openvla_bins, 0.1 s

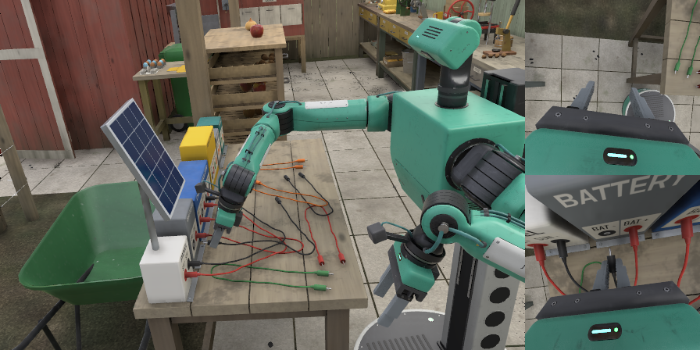R -137 189 1248, -36 84 42, 1 -44 90, 14. L 220 236 800, -35 82 46, 13 -44 89, 66. Base. Camera 1610, -8 -90 -44

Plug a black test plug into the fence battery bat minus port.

126 129 128 128 130 124 0 128 128 128 128 128 128 154 128 128 128
